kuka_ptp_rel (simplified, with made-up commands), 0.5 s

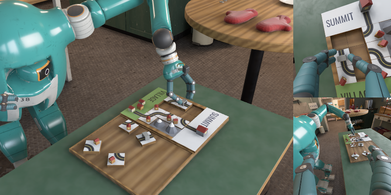R joints 55 56 18 120 128 -87 63, 384 -158 275, -10 94 -34, 99 9 -5, 126, tips 0 -75 146, 12 74 147, -12 74 147. L joints 102 112 -88 126 -109 55 -48, 483 428 52, 43 11 -90, -8 -98 -16, 28, tips 0 23 145, 12 -21 146, -12 -24 147. Torso joints 364. Base. Camera 1112 -282 679, -64 53 -55, 64 77 1

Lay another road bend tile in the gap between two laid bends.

R: PTP_REL {A1 -0.10, A2 -0.05, A3 -0.01, A4 -0.02, A5 -0.04, A6 -0.03, A7 -0.08}
L: PTP_REL {A1 9.87, A2 -10.90, A3 0.08, A4 3.83, A5 -0.28, A6 11.54, A7 9.77}
L: GRIP(17.4)
L: SET_thumb({thumb_x 0.0, thumb_y -7.2, thumb_z -1.0})
L: SET_index({index_x 0.0, index_y 5.1, index_z -0.1})
L: SET_middle({middle_x 0.0, middle_y 7.0, middle_z -1.3})
